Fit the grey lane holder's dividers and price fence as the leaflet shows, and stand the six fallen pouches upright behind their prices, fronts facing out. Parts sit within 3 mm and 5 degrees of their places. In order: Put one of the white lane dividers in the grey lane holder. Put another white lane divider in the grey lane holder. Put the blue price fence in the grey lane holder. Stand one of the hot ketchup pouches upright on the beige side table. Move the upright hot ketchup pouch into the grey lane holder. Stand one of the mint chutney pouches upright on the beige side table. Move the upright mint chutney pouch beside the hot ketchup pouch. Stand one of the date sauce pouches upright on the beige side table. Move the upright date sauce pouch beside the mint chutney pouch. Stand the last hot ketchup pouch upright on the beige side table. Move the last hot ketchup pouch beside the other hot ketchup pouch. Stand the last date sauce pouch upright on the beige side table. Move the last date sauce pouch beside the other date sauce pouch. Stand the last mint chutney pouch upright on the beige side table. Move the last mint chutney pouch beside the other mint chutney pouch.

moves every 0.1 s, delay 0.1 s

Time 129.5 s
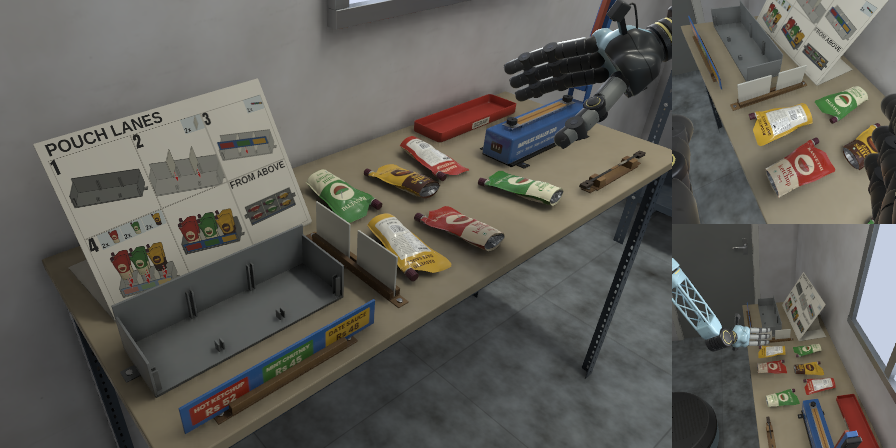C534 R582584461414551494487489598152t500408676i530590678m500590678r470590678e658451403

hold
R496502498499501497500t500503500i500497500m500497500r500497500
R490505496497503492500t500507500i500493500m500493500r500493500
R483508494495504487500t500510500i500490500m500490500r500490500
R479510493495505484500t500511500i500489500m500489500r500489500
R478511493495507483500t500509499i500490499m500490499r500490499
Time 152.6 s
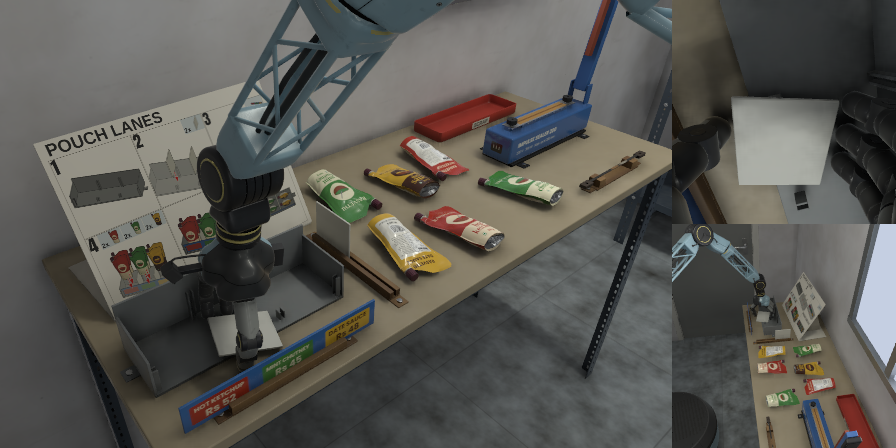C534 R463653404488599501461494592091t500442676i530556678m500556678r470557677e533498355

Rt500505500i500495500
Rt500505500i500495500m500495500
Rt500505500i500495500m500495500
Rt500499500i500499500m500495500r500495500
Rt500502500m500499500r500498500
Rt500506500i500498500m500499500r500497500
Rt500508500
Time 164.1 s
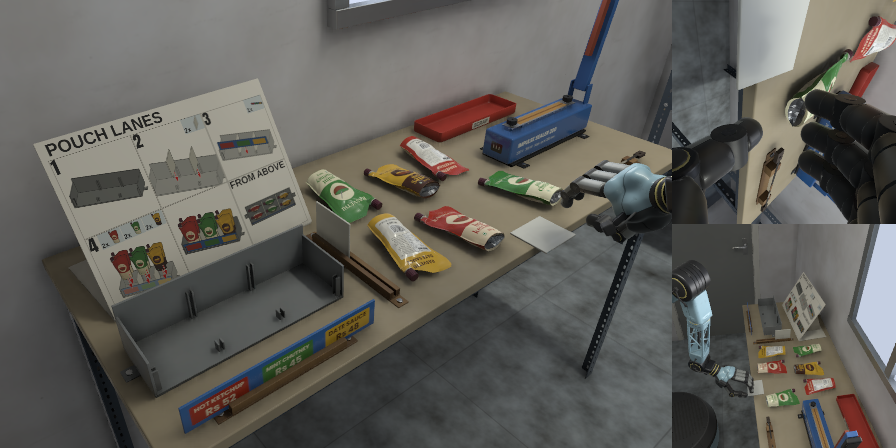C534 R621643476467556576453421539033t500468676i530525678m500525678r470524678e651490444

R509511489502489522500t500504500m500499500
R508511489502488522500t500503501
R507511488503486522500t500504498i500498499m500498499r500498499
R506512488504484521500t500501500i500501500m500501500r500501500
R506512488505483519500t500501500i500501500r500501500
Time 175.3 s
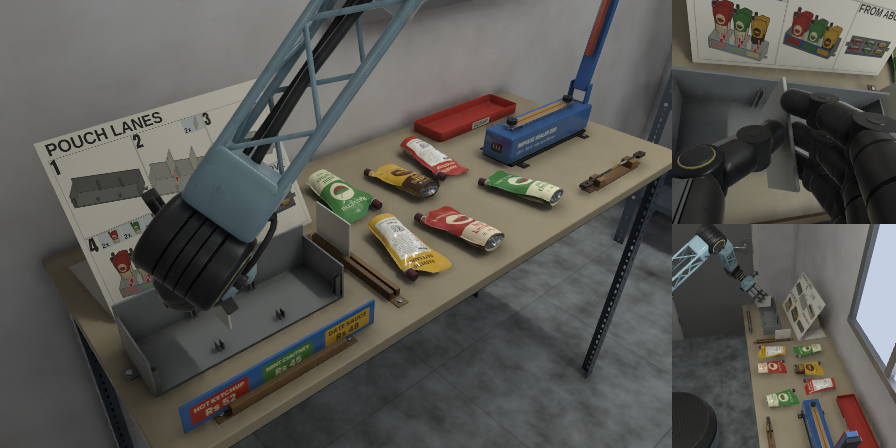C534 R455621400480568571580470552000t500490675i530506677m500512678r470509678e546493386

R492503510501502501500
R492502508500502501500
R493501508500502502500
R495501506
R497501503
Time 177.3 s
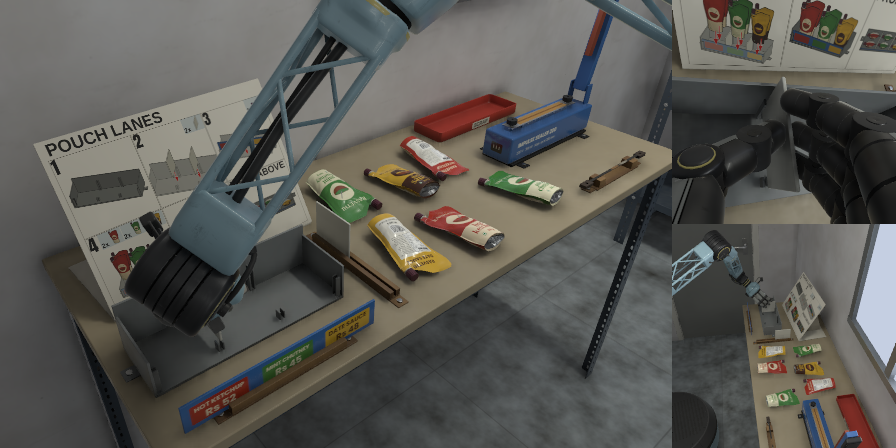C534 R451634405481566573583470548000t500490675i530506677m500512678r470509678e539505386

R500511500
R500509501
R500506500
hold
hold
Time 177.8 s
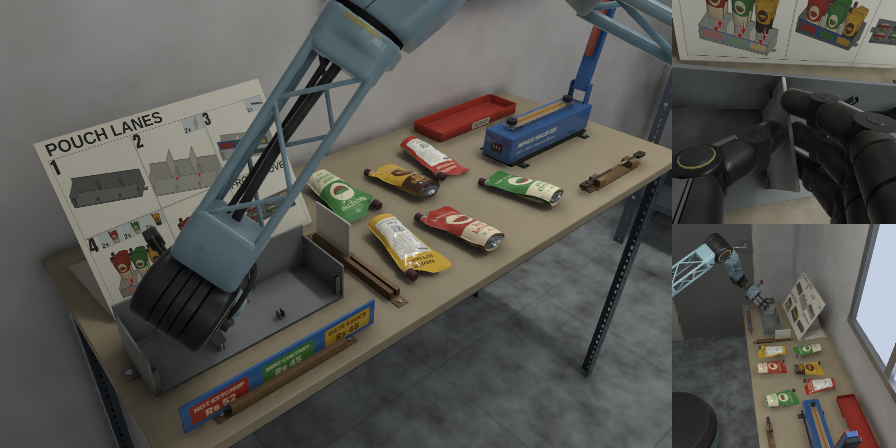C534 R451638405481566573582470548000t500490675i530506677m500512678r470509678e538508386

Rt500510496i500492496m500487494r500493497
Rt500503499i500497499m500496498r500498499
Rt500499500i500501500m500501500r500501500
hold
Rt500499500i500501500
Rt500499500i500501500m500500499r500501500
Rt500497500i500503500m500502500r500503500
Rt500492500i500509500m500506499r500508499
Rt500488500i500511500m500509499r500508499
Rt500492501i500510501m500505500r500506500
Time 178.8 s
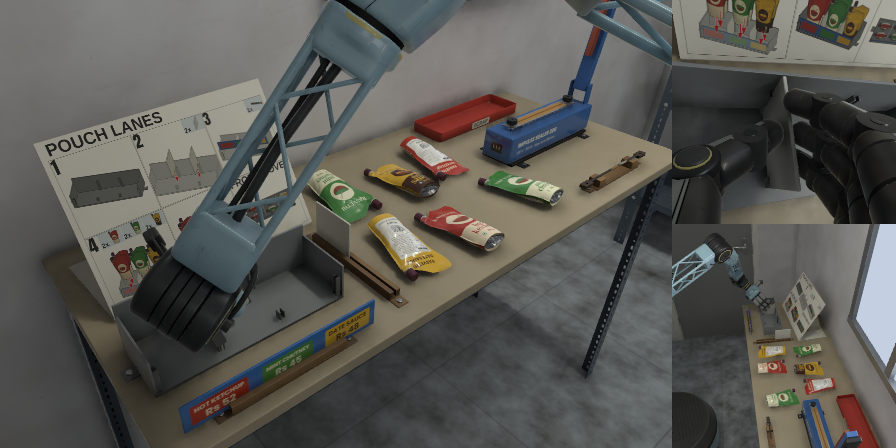C534 R451638405481566573582470548009t500485675i530511677m500517678r470515678e538508386

Rm500502500
Rm500498501
Rm500498500
hold
hold
R500488500t500498500i500503500m500502500r500502500
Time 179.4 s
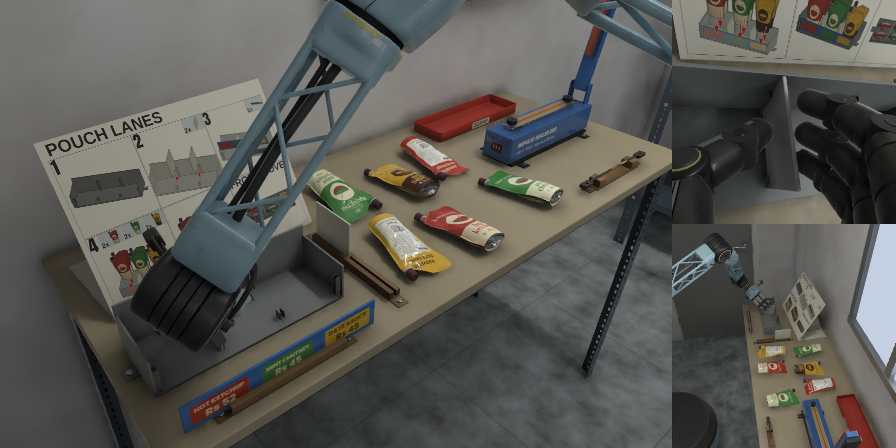C534 R451638405481566573582471548018t500478676i530519678m500520678r470519678e538508386

R501475501i500502500
R504463505500499501500t500496500i500504500m500504500r500504500
R510460512501498502500
R523470527502495504500
R535485540503493506500e533469522
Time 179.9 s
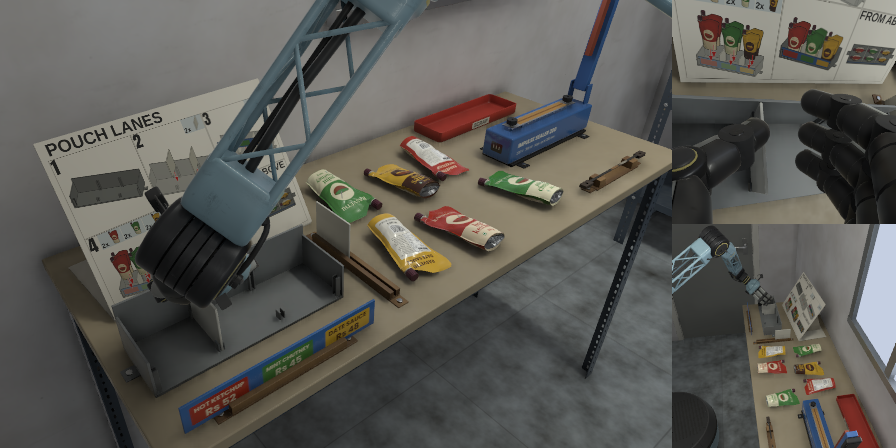C534 R455622411476564573581472551025t500475676i530523678m500523678r470523678e547493389

R542495549502493507500e536475528
R543498550500494507500e537478529
R542500549497496506500e538481530
R542502549495498504500e539484531
R542505550494499503500e540488531
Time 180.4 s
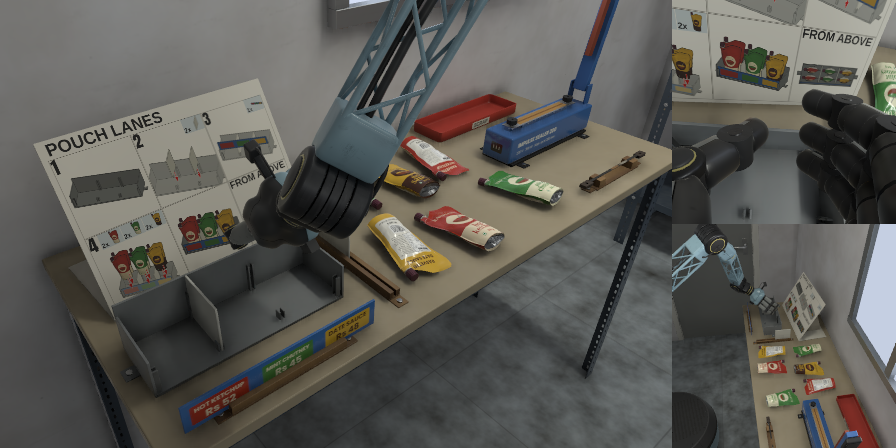C534 R477621436462562569579483559026t500474676i530523678m500524678r470524678e567482404

R541505549493500503500e540490530
R540507547492501502500e538493528
R537508545492502501500e535495525
R530508535494502500500e526498519
R520506523496501499500
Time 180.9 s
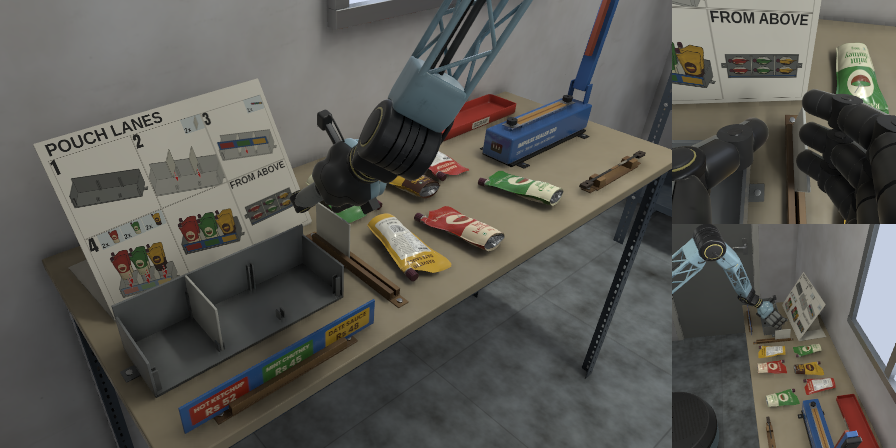C534 R497625460462569561581493559026t500474676i530523678m500524678r470524678e585479418

R510503511498501499500
R503501504
hold
hold
R500508499t500503500i500497500m500497500r500497500
R500517499t500504499i500499500m500498500r500498500
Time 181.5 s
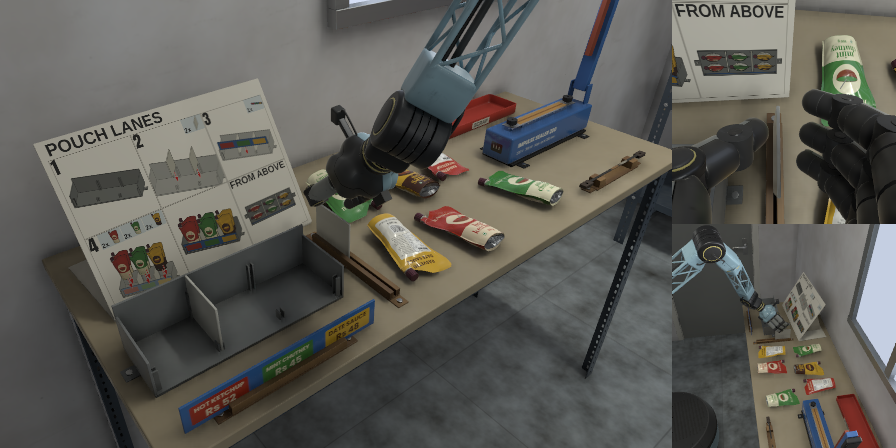C534 R499626463463570560581493558026t500474676i530523678m500524678r470524678e587479420

R500523499t500502500m500499500
R500524499t500504500i500497500m500497500r500496500
R500522499499499501500t500505500i500495500m500495500r500495500
R500519499
R501516500500500500500t500504499i500499500m500498500
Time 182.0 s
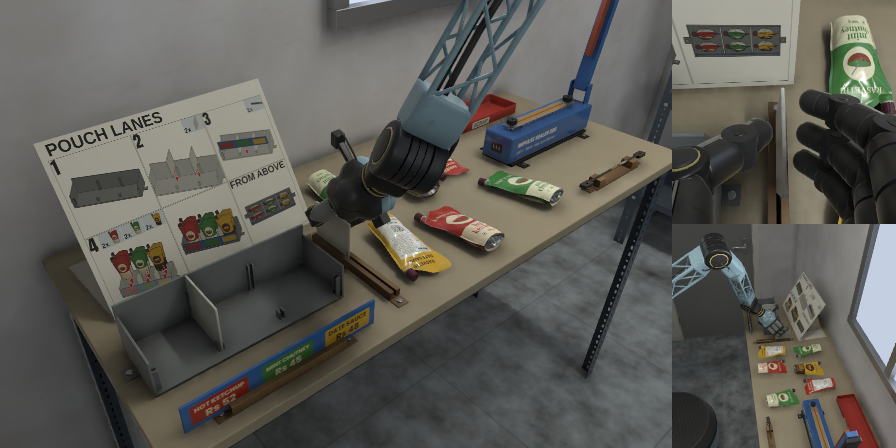C534 R499638462462571559581494559016t500479676i530519678m500519678r470518678e583489426

R500514499t500510496i500495498m500495498r500494498
R499509499t500501500i500499500m500499500r500499500
R501503500t500498501
Rt500496502r500502501
R500499500t500499501m500500501r500499500
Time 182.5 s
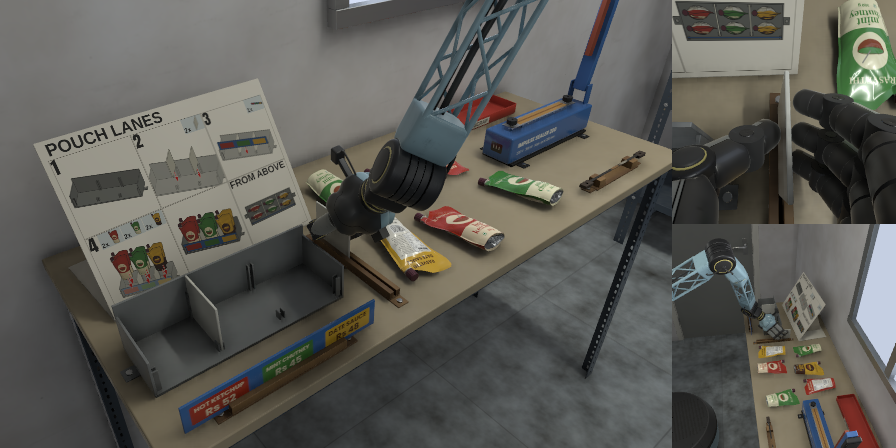C534 R499643462462571560581494559010t500483675i530517678m500516678r470515678e582492427

Rt500504500i500496500m500496500r500495500
Rt500504500m500495500
Rt500504500i500495500m500494500r500495500
Rt500504500i500495500m500495500r500495500
Rt500504500m500495500r500495500
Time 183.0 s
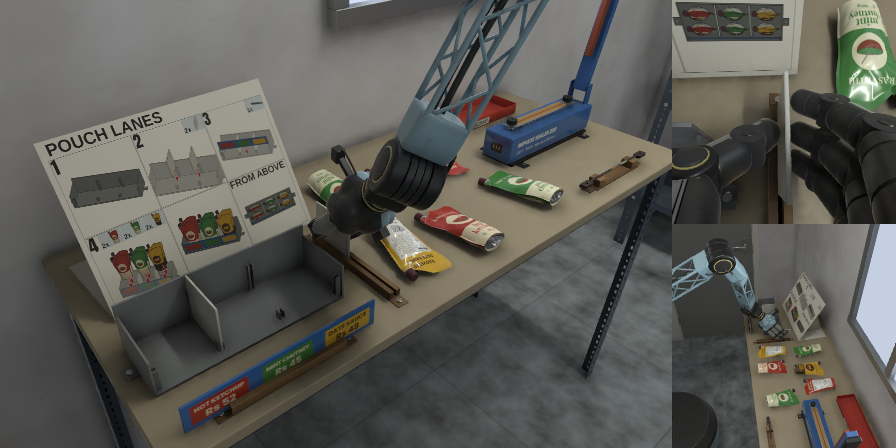C534 R499643462462571560581494559003t500486676i530513678m500512678r470511678e582492427

Rt500499500i500495500m500499500r500500499
Rt500504499i500499500m500497499r500497499
Rt500512495i500495498m500494497r500493497
Rt500520491i500493496m500490496r500489496
Rt500521489i500490495m500489495r500488495
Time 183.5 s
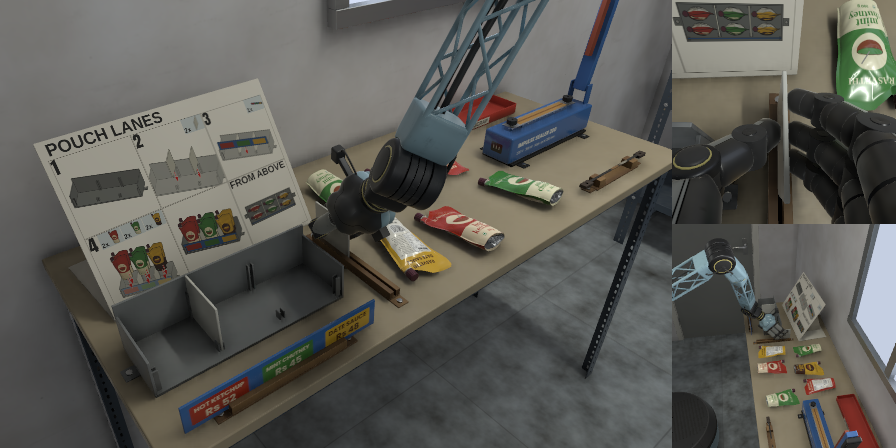C534 R499643462462571560581494559000t500487676i530510678m500510678r470510678e582492427

Rm500488495r500488495
Rt500520490i500489496
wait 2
R500490500
R500478499
R501467495
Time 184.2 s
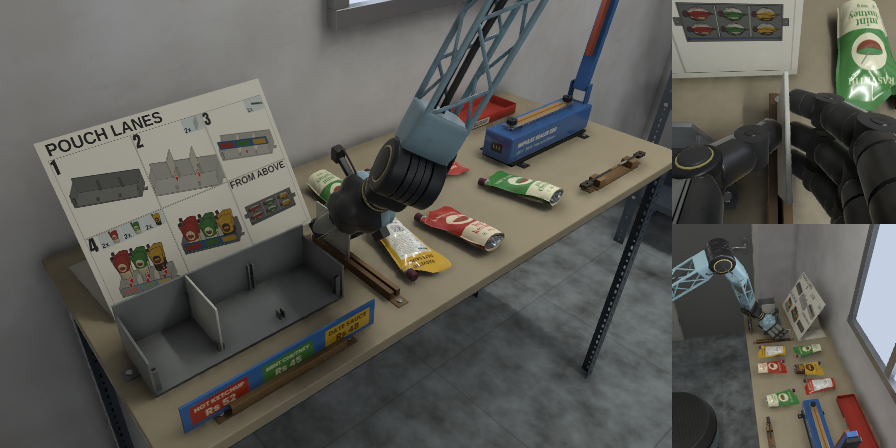C534 R499640462462571560581494559000t500488675i530510678m500509678r470509678e583488425

R501463489
R501465478
R500472466e504475477
R496479459501499500500
R489484458
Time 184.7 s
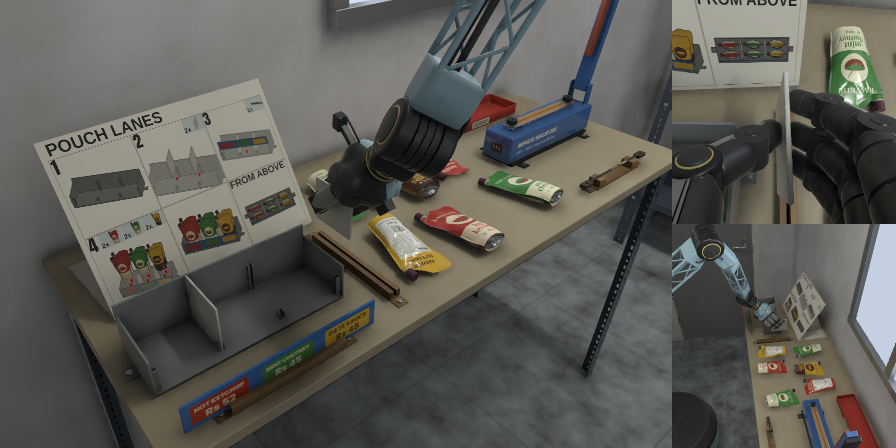C534 R499623451462571560581494559000t500488675i530510678m500509678r470509678e586474414

R479492461
R470499465
R465505469
R464506472
R467508475
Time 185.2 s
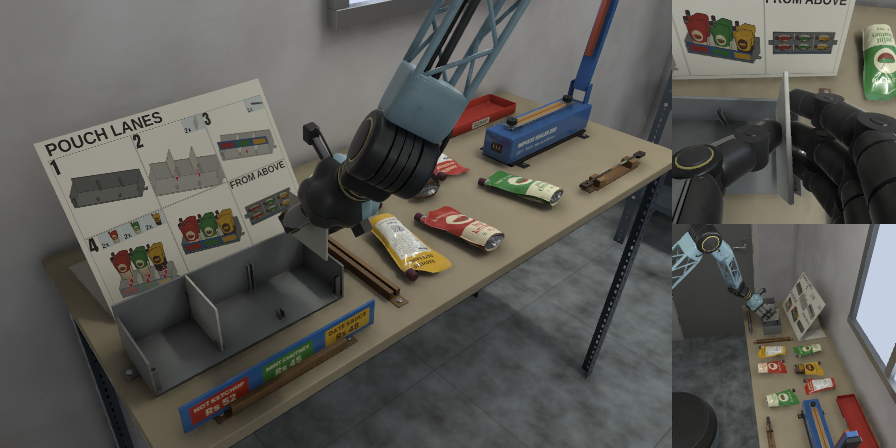C534 R486621432462570560580493559000t500488675i530510678m500509678r470509678e574476405

R472509479
R478510485
R483509489
R491506494e493509502
hold
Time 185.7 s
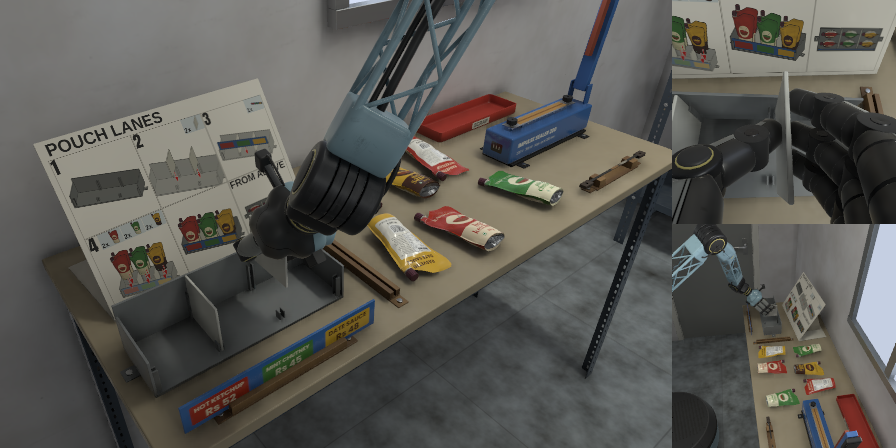C534 R473626423462570560580493559000t500488675i530510678m500509678r470509678e564483403

hold
R500499500
hold
hold
R498504502501501499500
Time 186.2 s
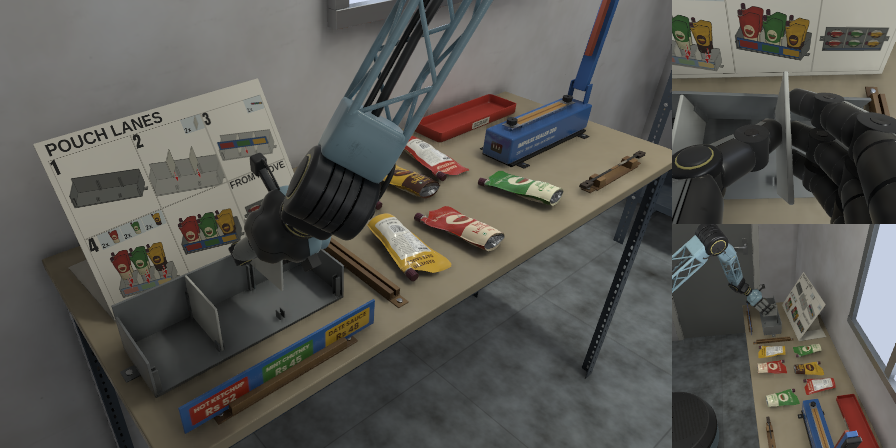C534 R473626423462570560580493559000t500488675i530510678m500509678r470509678e565483403

R496509504
R496511503501501499500
R500507502
R501504500
hold
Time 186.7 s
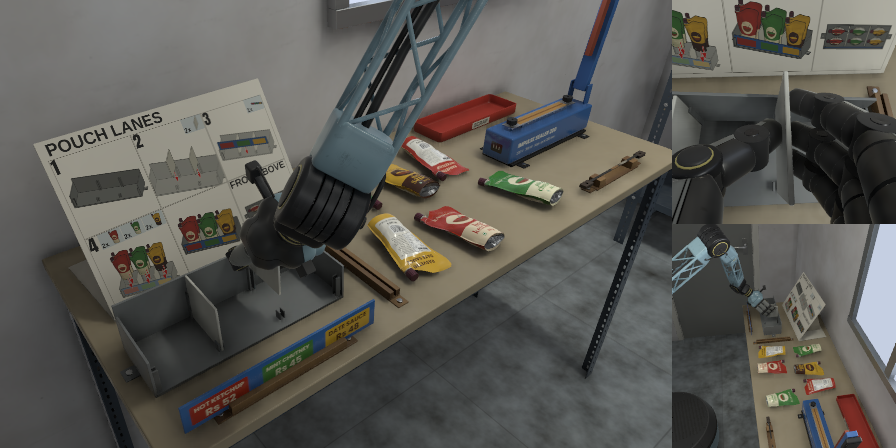C534 R472629424463570562581491558000t500488675i530510678m500509678r470509678e562487403

hold
hold
R500498501500500500500
R500493501
R500493500
Ri500488494
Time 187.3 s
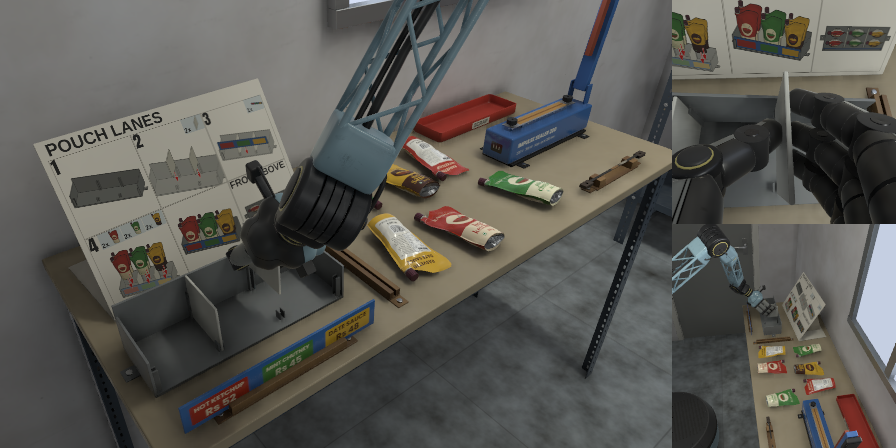C534 R472628424463569562581491558000t500488675i530510678m500510678r470509678e562485403

hold
hold
R501503501500500499500
R501506501500501498500
R501507501
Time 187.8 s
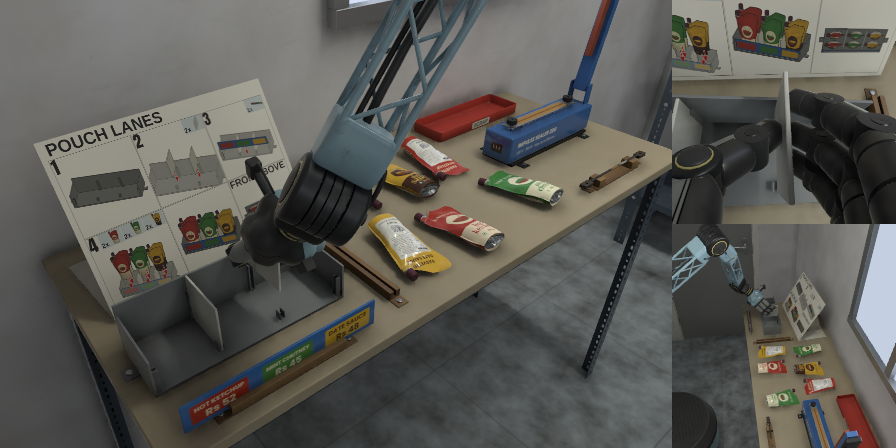C534 R472628424464570562581491558000t500488675i530510678m500509678r470509678e562486403

R500505500
R500503500
hold
hold
hold
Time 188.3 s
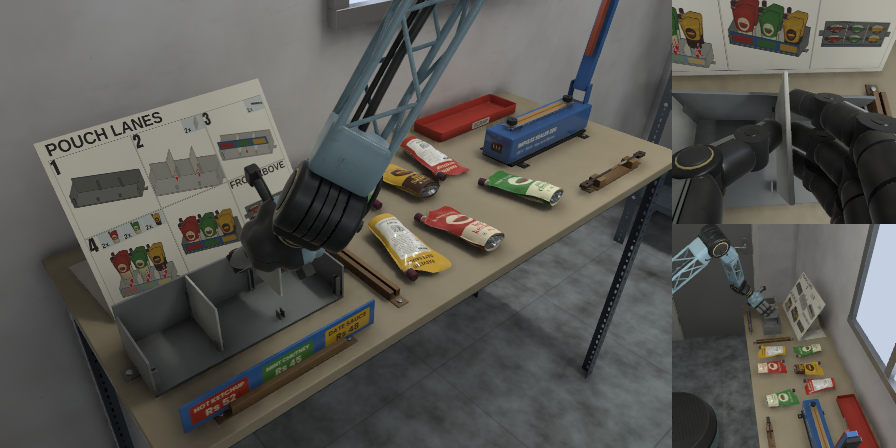C534 R472630424465570562581490557000t500488675i530510678m500509678r470509678e561487403

R500507500499500500500
R500515500
R501519500
R500517500500500501500
R500515500
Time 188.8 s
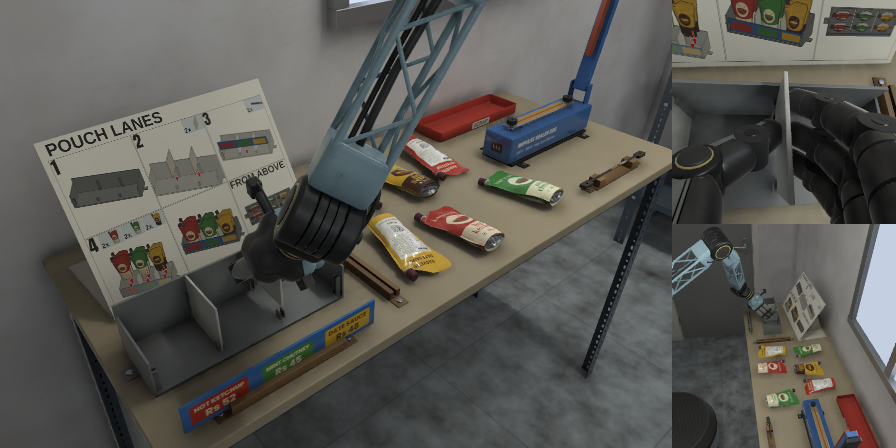C534 R472637424465570562581491557000t500488675i530510678m500509678r470509678e558492405

R500513500
R500511500
R501510500
hold
hold
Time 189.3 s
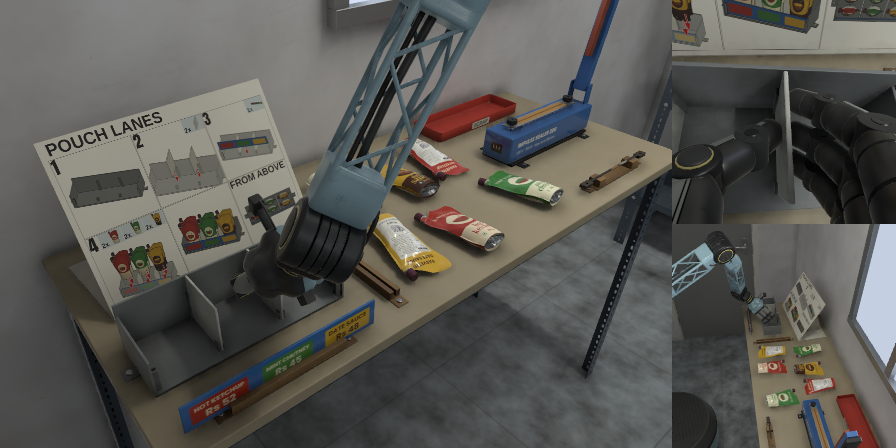C534 R472642424465570562582491557000t500488675i530510678m500509678r470509678e556496406

R500502500t500514493i500491496m500491496r500491496
Rt500505498i500497499m500497499r500497499
Rt500499500i500501500m500501500r500501500
hold
Rt500499500i500501500m500501500r500501500
Rt500499500m500501500
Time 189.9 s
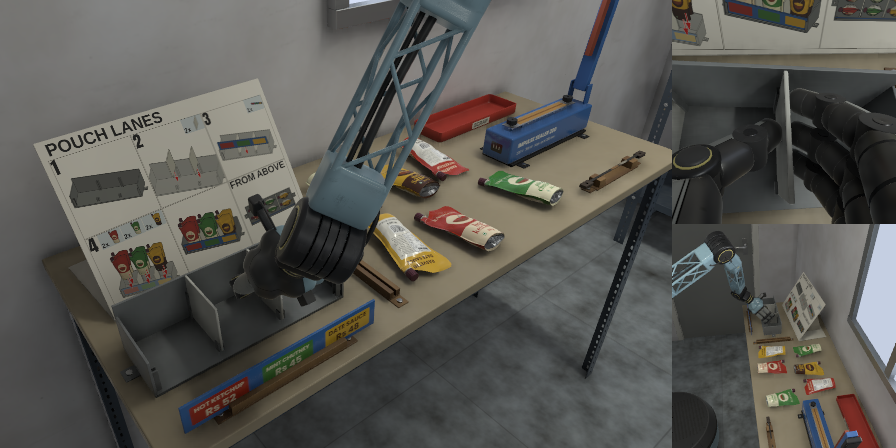C534 R472643424465570562581491557001t500486676i530512678m500511678r470511678e556497406

Rt500497500i500503500m500503500r500503500
Rt500494500i500507500m500507500r500507500
Rt500493500i500506500m500506500
Rt500496500i500503500m500504500r500504500
hold
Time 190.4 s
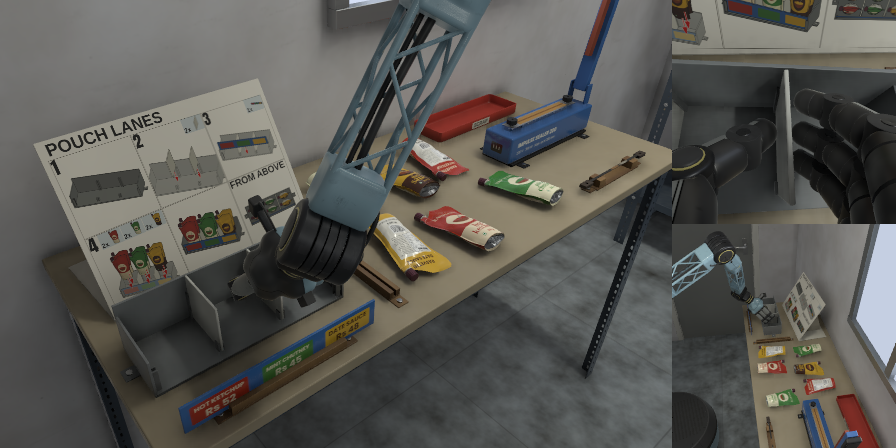C534 R472643424465570562581491557013t500481676i530517678m500517678r470517678e556497406

hold
hold
hold
R500488500t500497500i500504500m500503500r500504500
R500476500t500499500i500502500m500502500r500502500
R501465499499498500500t500495500i500505500m500505500r500505500
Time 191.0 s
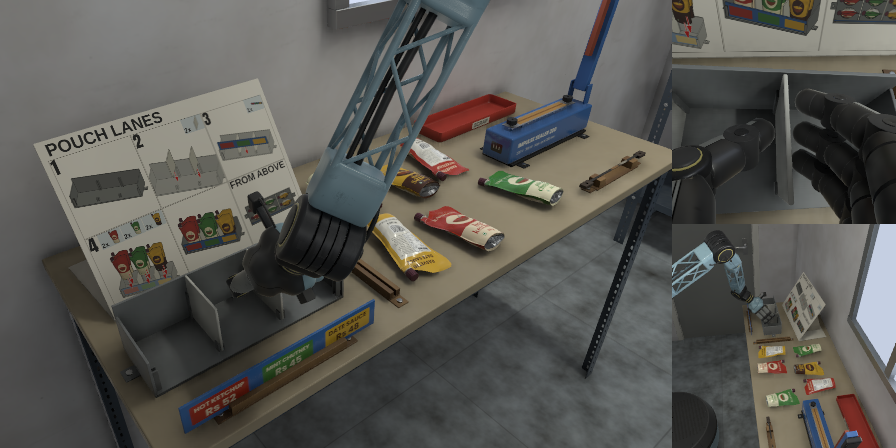C534 R472638424464570562581491557017t500479676i530519678m500519678r470519678e558493405

R502463497499495499500i500504500r500504500e523469496
R505472491499486498500t500496500
R508488483498477496500
R510498479496471494500
R510500477496469493500
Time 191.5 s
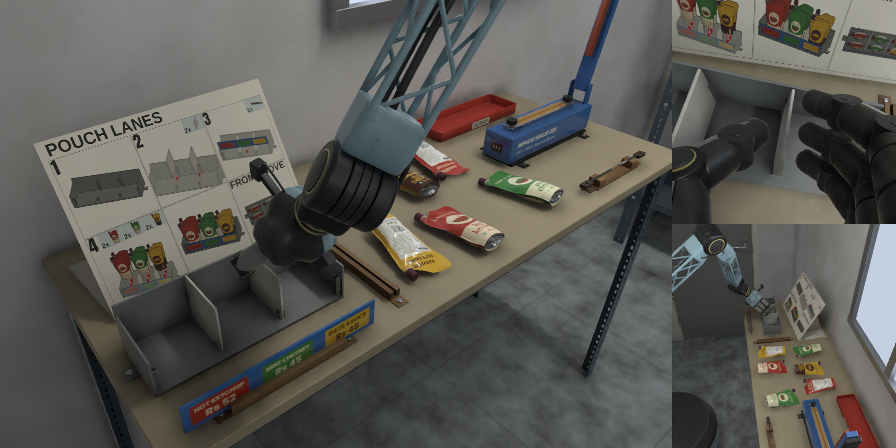C534 R475627417452574547560489579025t500474676i530523678m500523678r470523678e570479405

R510502476495468491500
R509503476495469489500
R507504478497471488500
R506505479498474488500
R504505484498479489500
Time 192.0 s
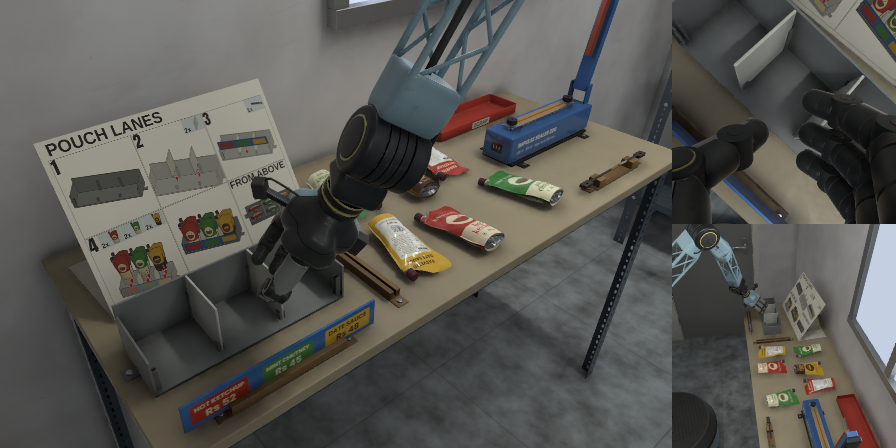C534 R479629405451586515509487599025t500474676i530523678m500523678r470523678e575471399

R503503489499486492500
R502502492500490494500
R502502493500491494500
R501502492501491494500
R501502492501491494500
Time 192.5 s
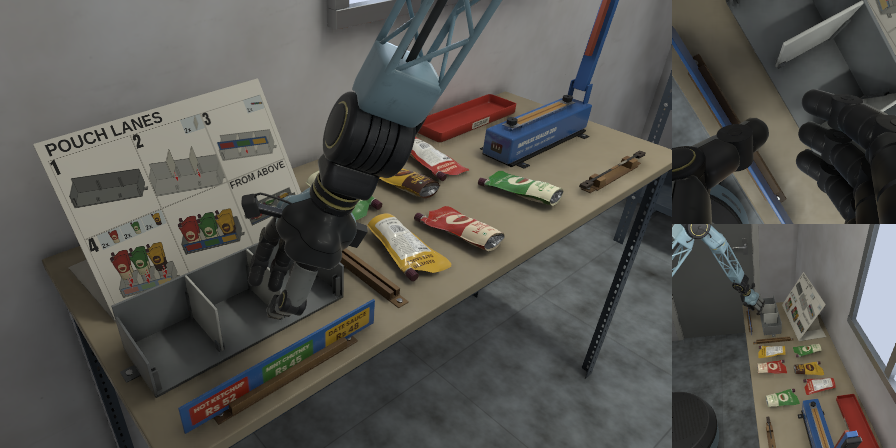C534 R481631399459591505486488598025t500474676i530523678m500523678r470523678e566467380

R503503492501490493500
R503504490502488491500e481504463
R502506488503486490500e482506467
R502506488504485489500e483507471
R504508486505483486500e482510469
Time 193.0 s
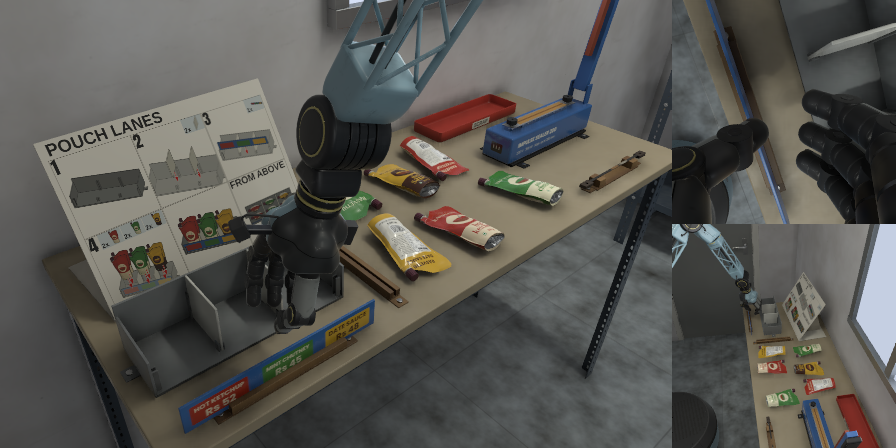C534 R482633394474596501461489592025t500474676i530523678m500523678r470523678e557469363

R504508484507481484500e481513468
R503509485507483485500e482513470
R502506490506487489500
R501503495504493494500
hold
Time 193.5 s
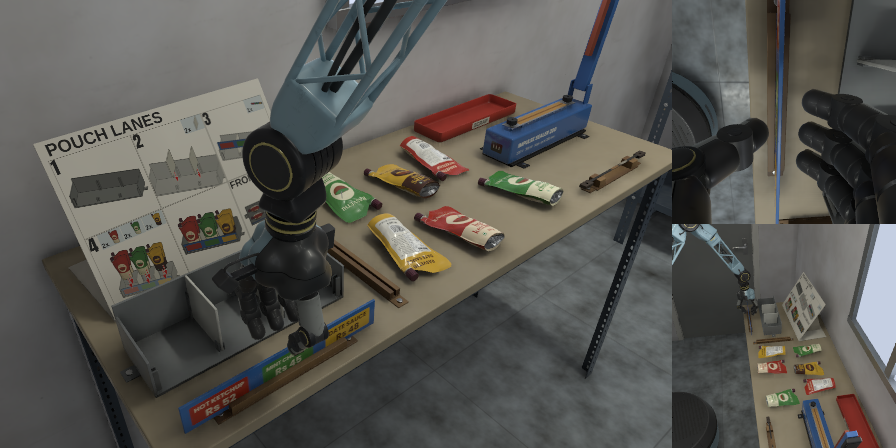C534 R484637388494600506437491577025t500474676i530523678m500523678r470523678e550474350

hold
hold
R500507500t500503500i500497500m500497500r500497500
R500514501t500503499i500498499m500497499r500497499
R501519502t500501500i500499500m500498500r500498500
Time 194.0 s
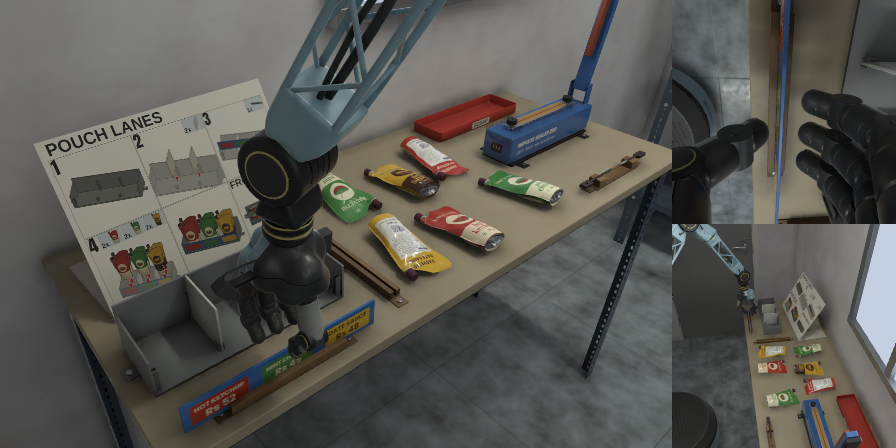C534 R484639388494600507437491577022t500476676i530522678m500521678r470522678e548476350

R501518501t500503500i500496500m500496500r500496500
R500516500500499500500t500504500m500496500r500495500
R500513500i500495500r500496500
R500507500t500503499i500498499m500497499r500498499
Rt500510496i500495498m500494498r500495498
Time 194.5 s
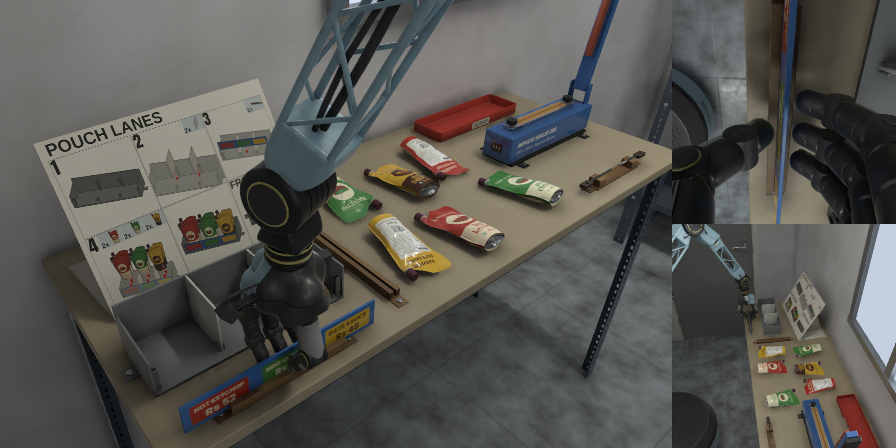C534 R484647389495600507436492577014t500480675i530517678m500517678r470517678e545481352

Rt500502500i500499500m500499500r500499500
Rt500503500i500499500m500499500r500498500
Rt500496502i500502501m500501501r500501501
Rt500500502i500498501m500497501r500497501
Rt500502501i500497500r500496500
Ri500496500m500495500r500495500
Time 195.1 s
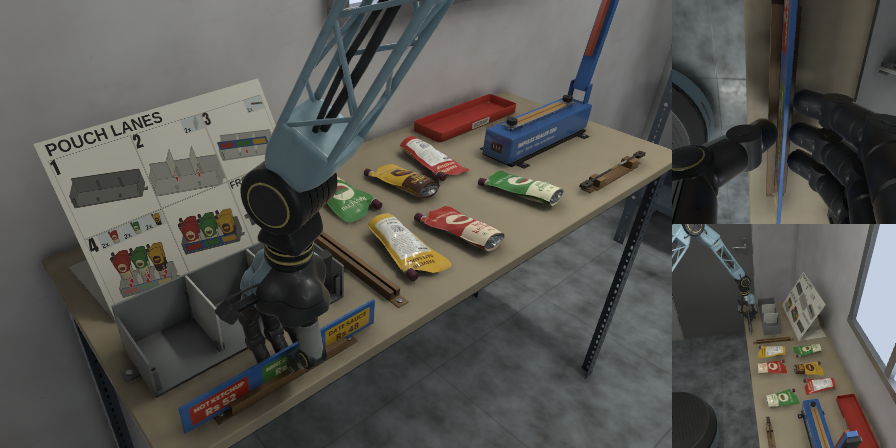C534 R484647388494600507436491577007t500483676i530515678m500513678r470513678e545481352

Rt500505500i500495500m500494500r500495500
Rt500505500i500496500m500494500r500495500
Rt500500501i500496500m500499500
Rt500502499i500499500m500498499r500499499
R501501500t500510495i500496498m500494497r500495497
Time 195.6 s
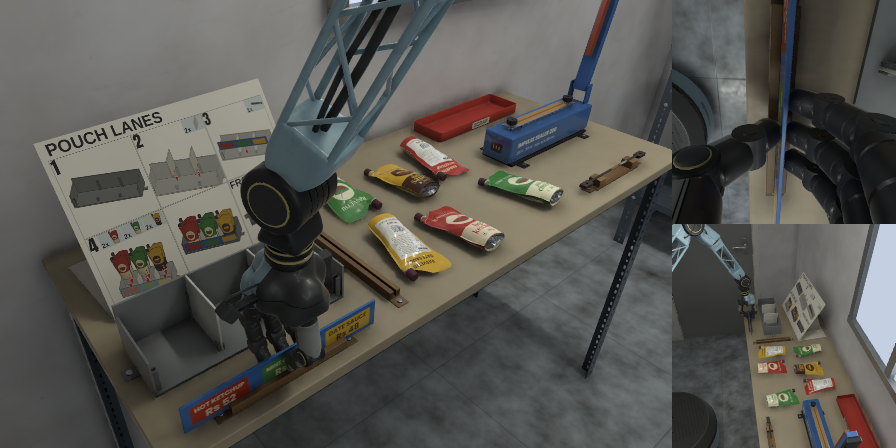C534 R484647388494600507436491577001t500485677i530510678m500510679r470509679e545481352

Rt500518491i500493496m500490495r500492496
Rt500521490i500491496m500488495r500489496
hold
hold
R500489501i500491496m500488495r500490495
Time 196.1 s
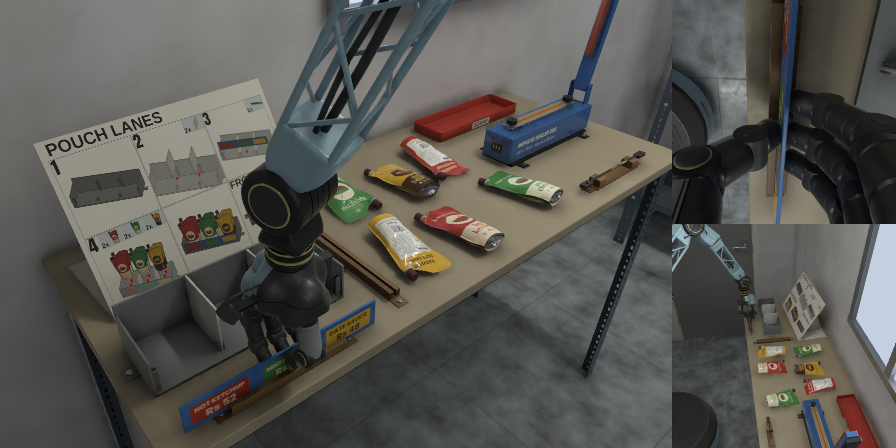C534 R485647388495600507436491576000t500487675i530510677m500509678r470508678e545481352

R499478501
R496468505
R491465510500501499500
R484466518500501498500
R480473524501500498500
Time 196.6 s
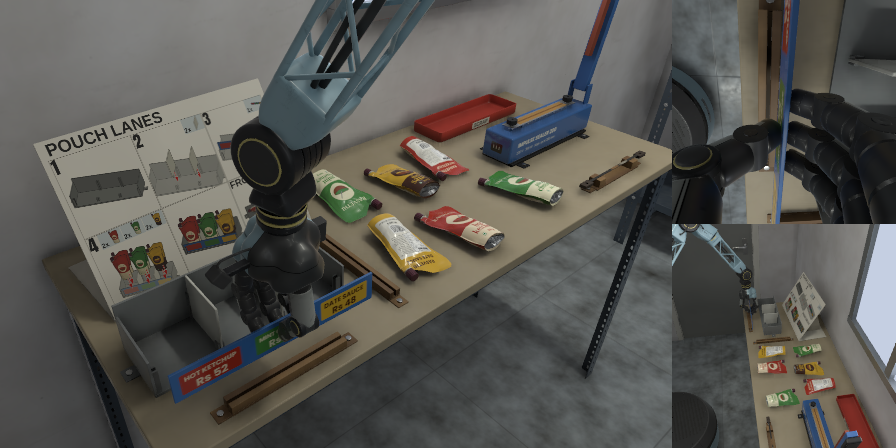C534 R481632393495600507437492577000t500487675i530510677m500509678r470508677e550474351

R478482527501499498500
R479490526501500498500
R483496522501500498500
R487500518
R492500510501500499500
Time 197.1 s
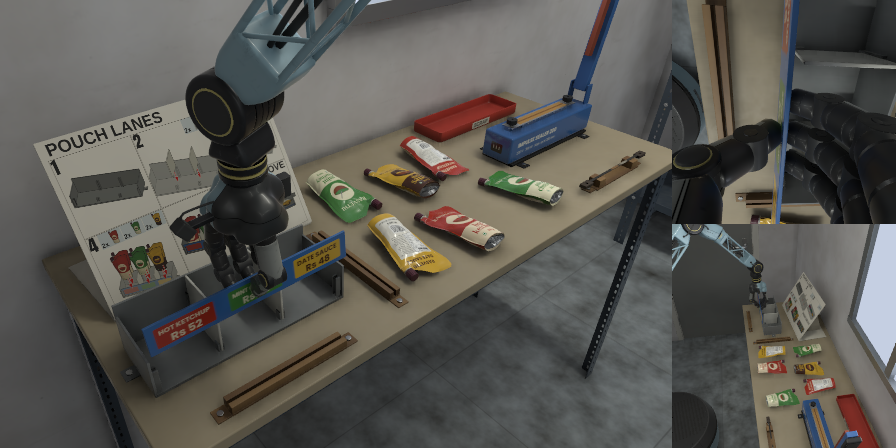C534 R471627405499600508436493577000t500487675i530510677m500509678r470508677e546480355

hold
hold
hold
R501502501502499501500
R501504501503499502500
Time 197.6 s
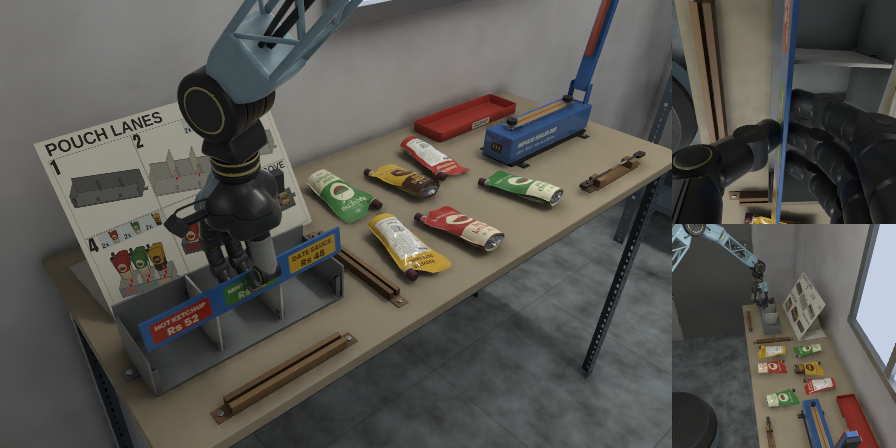C534 R470627406499599510436492576000t500487675i530510677m500509678r470508677e545481355

R500506500
R500508501
R500509501
R500507500
R499504498
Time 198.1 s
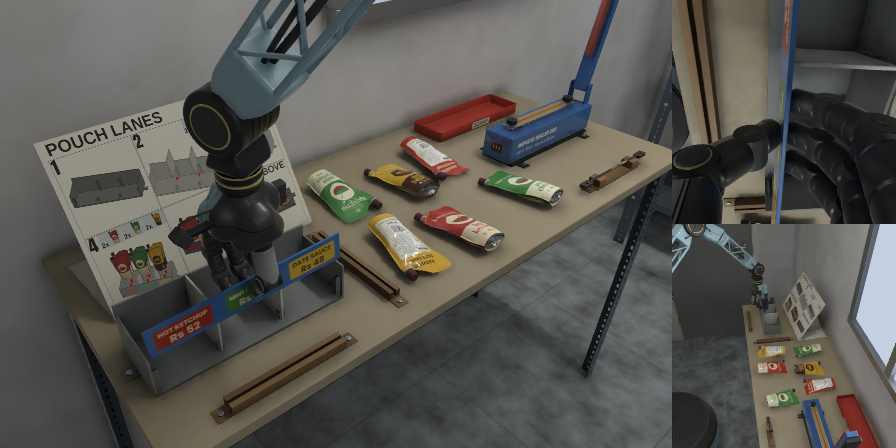C534 R470631406498599512436490576000t500487675i530510677m500509678r470508677e544482355

R498503498
R498502499500500501500
R500503500499500502500
R501504501498500503500
R502506502497500504500
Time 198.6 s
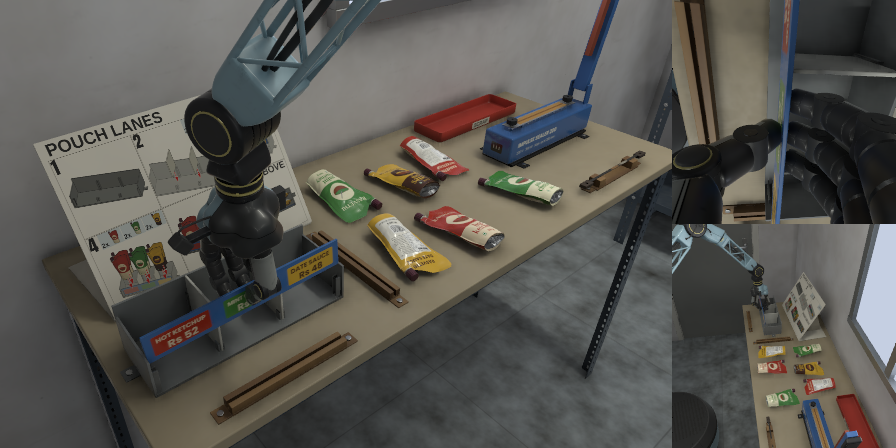C534 R470633406496599510436489576000t500487675i530510677m500509678r470508677e544483356

R502508502
R502509501
hold
hold
hold
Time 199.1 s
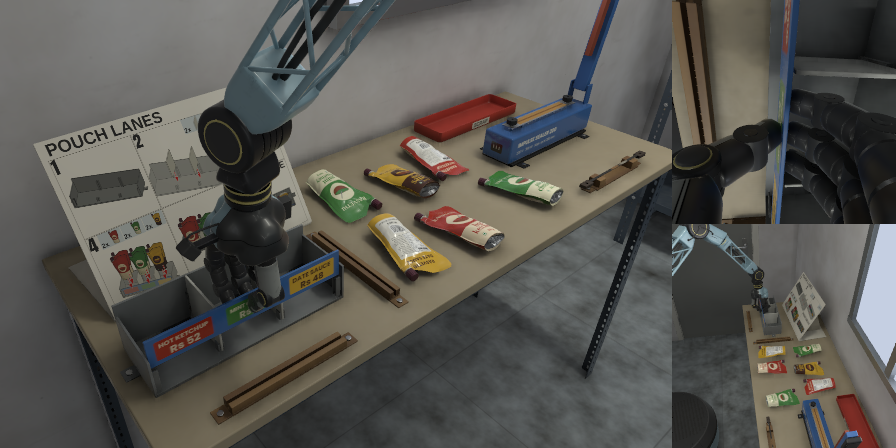C534 R470636406493599509436489576000t500487675i530510677m500509678r470508677e544483359

hold
R500502500499499500500
R500504500
R500505500
R500504499
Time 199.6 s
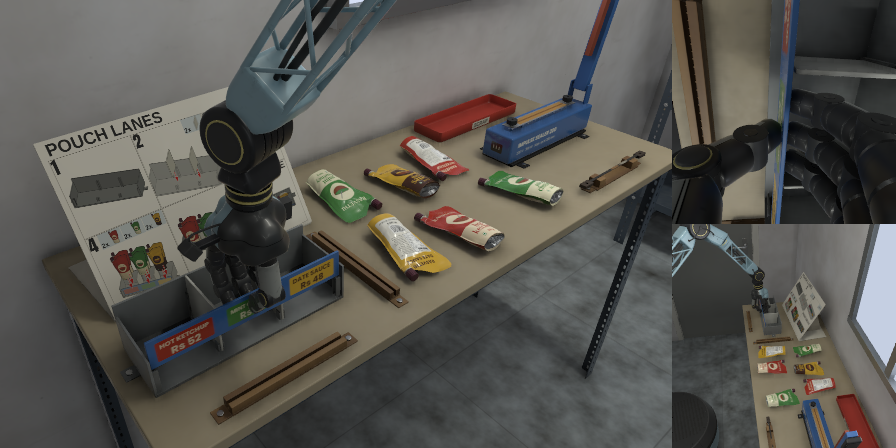C534 R470638406493599508436490576000t500487675i530510677m500509678r470508677e544484360

hold
hold
hold
R500500500
R500501500
R500507500
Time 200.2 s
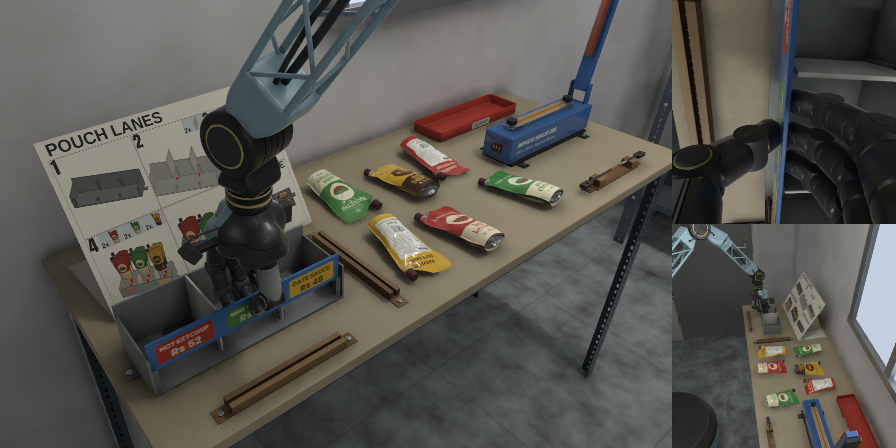C534 R470639406493599508435490576000t500487675i530510677m500509678r470508677e543485360

R500513500
R501516500
R501514499
R500512499
R500511500
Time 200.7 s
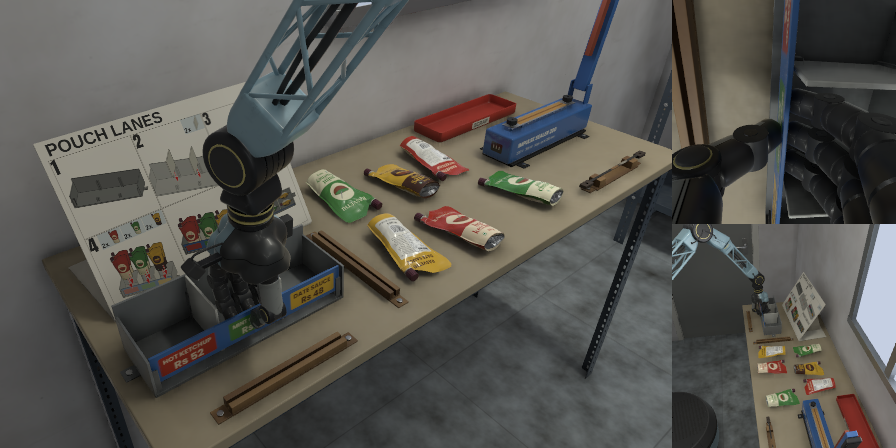C534 R470646406493599508436490576000t500487675i530510677m500509678r470508677e540489362

R500507500
R501502500
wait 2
Rt500514493i500493497m500491496r500493497
Rt500505498i500498499m500497499r500498499
Rt500499500i500501500m500501500r500501500
hold
Rt500499500i500501500m500501500r500501500
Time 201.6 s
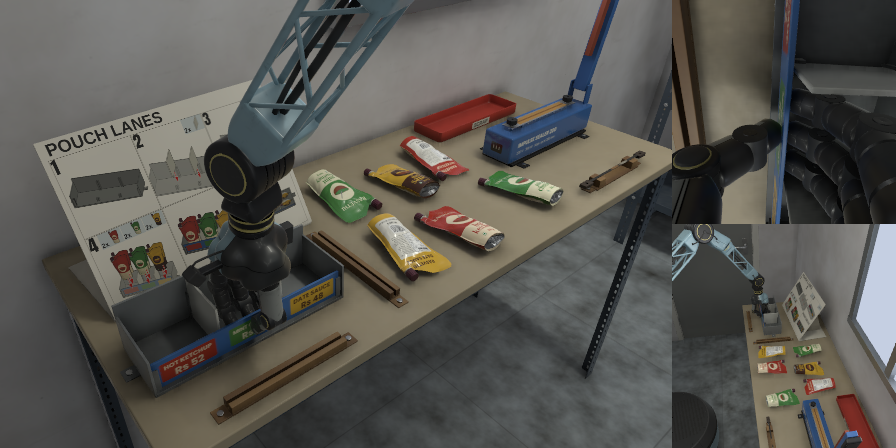C534 R470647406493599508435490576001t500486675i530511678m500510678r470510678e540490362

Rt500499500
Rt500497500i500503500m500503500r500503500
Rt500494500i500506500m500507500r500507500
Rt500494500
Rt500497500
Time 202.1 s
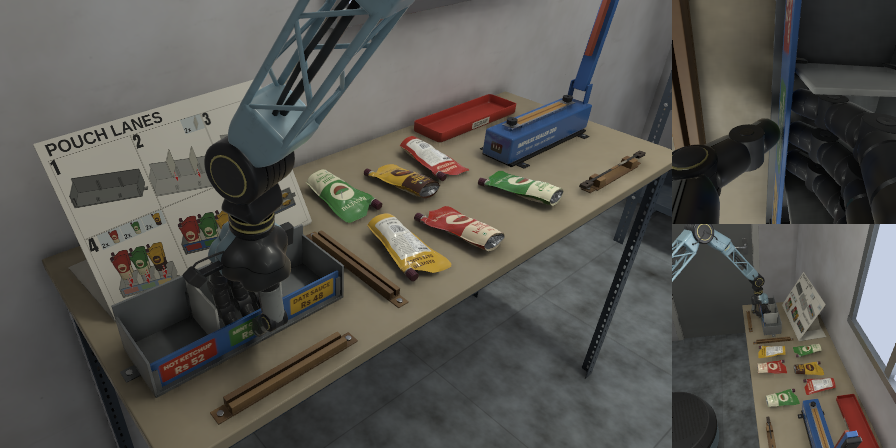C534 R470648406493599508435490576009t500482675i530515678m500515678r470514678e540490362

hold
hold
R500492500
R500483501
R501471501
